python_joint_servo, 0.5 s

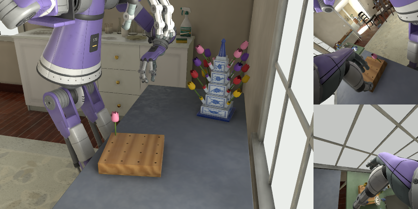R joints 105 64 -53 84 -115 92 -154, 538 -430 526, 0 0 -100, 97 -26 0, 96, tips 15 -12 123, 21 106 124, 4 106 125, -13 107 122. L joints 26 52 -34 137 76 -64 -46, 262 66 228, 11 -19 -97, 14 97 -18, 36, tips 15 -21 124, 24 -72 126, 7 -72 125, -10 -40 66. Torso joints 496. Base. Camera 836 -944 622, -43 81 -40, 88 47 1
right.servo_j([1.827, 1.113, -0.919, 1.461, -2.006, 1.610, -2.683])
right.gripper.move(0.096)
right.move_thumb(0.015, -0.012, 0.123)
right.move_index(0.021, 0.106, 0.124)
right.move_middle(0.004, 0.106, 0.125)
right.move_ring(-0.013, 0.107, 0.122)
left.servo_j([0.462, 0.911, -0.594, 2.398, 1.324, -1.111, -0.808])
left.gripper.move(0.036)
left.move_thumb(0.015, -0.021, 0.124)
left.move_index(0.024, -0.072, 0.126)
left.move_middle(0.007, -0.072, 0.125)
left.move_ring(-0.010, -0.040, 0.066)
torso.move(0.496)
base.move(0.000, 0.000, 0.000)

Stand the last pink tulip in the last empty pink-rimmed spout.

right.servo_j([1.831, 1.113, -0.917, 1.461, -2.005, 1.613, -2.684])
left.servo_j([0.613, 0.446, -0.934, 2.290, 0.915, -1.364, -0.502])
left.gripper.move(0.037)
torso.move(0.495)
